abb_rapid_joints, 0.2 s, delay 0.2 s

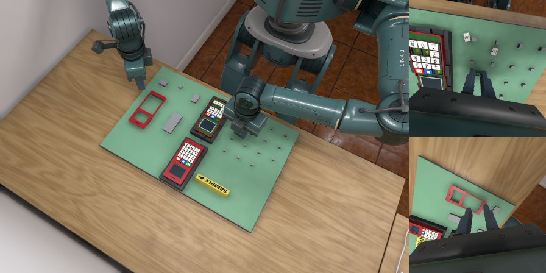R joints 103 61 -110 113 -88 79 -80, 418 -277 114, 0 0 -100, -77 -64 0, 26. L joints 84 22 -102 107 -100 78 80, 382 37 33, 0 0 -100, 10 99 0, 14. Torso joints 420. Base. Camera 791 139 838, -39 -21 -90, -49 87 1
T_ROB_R: MoveAbsJ [103.0,61.2,-110.2,112.9,-87.8,79.4,-79.5], vmax, fine, tool0;
T_ROB_R: g_MoveTo 26.3;
T_ROB_L: MoveAbsJ [83.7,22.1,-102.2,106.5,-99.8,77.6,80.3], vmax, fine, tool0;
T_ROB_L: g_MoveTo 13.6;
Set_torso [419.9];
Set_base [0.0,0.0,0.0];

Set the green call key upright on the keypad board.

T_ROB_R: MoveAbsJ [103.1,61.2,-110.1,112.9,-87.7,79.5,-79.5], vmax, fine, tool0;
T_ROB_L: MoveAbsJ [86.2,20.4,-102.0,106.2,-97.2,78.1,59.9], vmax, fine, tool0;
T_ROB_L: g_MoveTo 10.8;
Set_torso [419.0];
Set_base [-0.2,0.0,0.0];
